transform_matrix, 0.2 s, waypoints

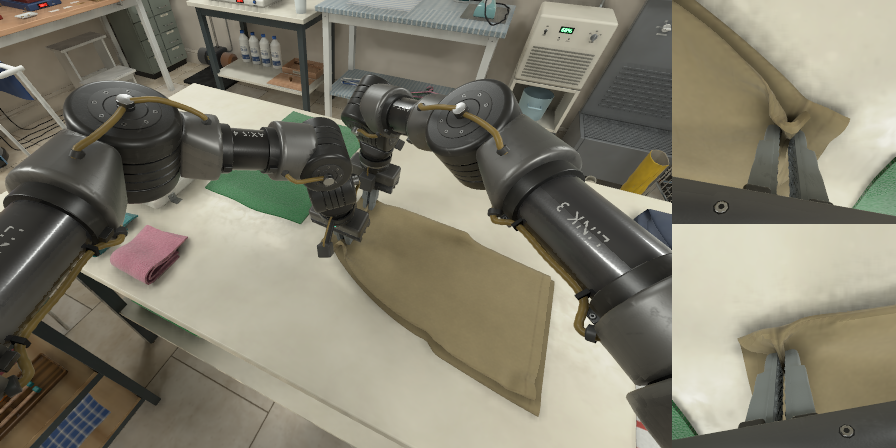R 686 -137 885, 1 1 -100, -56 -83 -2, 5. L 583 -66 886, 26 -16 -95, 56 83 1, 10. Base. Head -5 48. Camera 130 -6 1436, 67 -6 -74, -9 -100 0
right matrix: 0.829 -0.558 0.009 0.686 -0.559 -0.829 0.013 -0.137 0.000 -0.016 -1.000 0.885; gripper: 0.005
left matrix: -0.789 0.556 0.261 0.583 0.532 0.831 -0.162 -0.066 -0.307 0.011 -0.952 0.886; gripper: 0.010
base: 0.000 0.000 0.000
head: -0.087 0.837

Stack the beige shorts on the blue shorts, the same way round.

right matrix: 0.829 -0.559 0.006 0.686 -0.559 -0.829 0.003 -0.138 0.003 -0.006 -1.000 0.881; gripper: 0.000
left matrix: -0.792 0.554 0.258 0.584 0.526 0.833 -0.173 -0.063 -0.311 -0.001 -0.950 0.883; gripper: 0.022
head: -0.088 0.836
